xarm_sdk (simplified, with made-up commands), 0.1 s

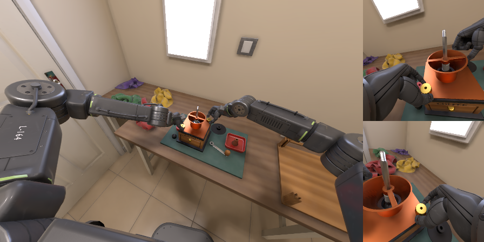R 611 -49 128, -15 40 -90, 95 30 -2, 14, tips 11 21 104, 13 59 105, 6 36 56, -8 34 50, -18 33 45. L 539 84 130, 7 -42 -90, -98 -18 1, 15, tips 14 -21 105, 13 -60 105, 6 -37 57, -8 -33 51, -18 -33 46. Base. Camera 135 15 575, 70 12 -70, 18 -98 0
right.set_servo_cartesian([610.9, -49.3, 128.1, -178.6, -25.2, 107.1])
right.set_gripper_position(149)
right.move_thumb(11.4, 21.1, 104.1)
right.move_index(12.9, 59.4, 105.4)
right.move_middle(5.7, 36.3, 55.5)
right.move_ring(-8.1, 33.5, 50.1)
right.move_little(-18.2, 33.0, 45.3)
left.set_servo_cartesian([539.4, 84.0, 129.9, 179.4, -25.3, -79.6])
left.set_gripper_position(153)
left.move_thumb(14.3, -21.0, 104.6)
left.move_index(13.1, -59.7, 105.1)
left.move_middle(5.5, -36.6, 56.6)
left.move_ring(-8.3, -33.3, 50.8)
left.move_little(-18.1, -32.9, 45.9)
base.move(0.0, 0.0, 0.0)

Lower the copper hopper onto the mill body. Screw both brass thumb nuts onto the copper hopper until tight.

right.set_servo_cartesian([613.3, -48.4, 130.3, -179.4, -25.7, 133.7])
right.set_gripper_position(171)
right.move_thumb(11.9, 21.0, 104.1)
right.move_index(12.7, 59.4, 105.4)
right.move_middle(5.2, 36.3, 59.1)
right.move_ring(-8.2, 33.6, 52.7)
right.move_little(-17.6, 33.0, 47.9)
left.set_servo_cartesian([540.0, 83.0, 131.1, 180.1, -25.9, -53.6])
left.set_gripper_position(170)
left.move_thumb(13.3, -21.7, 104.5)
left.move_index(12.6, -60.1, 105.0)
left.move_middle(5.5, -36.6, 59.7)
left.move_ring(-8.3, -33.3, 53.2)
left.move_little(-17.9, -32.9, 47.9)
base.move(0.1, -0.1, 0.0)
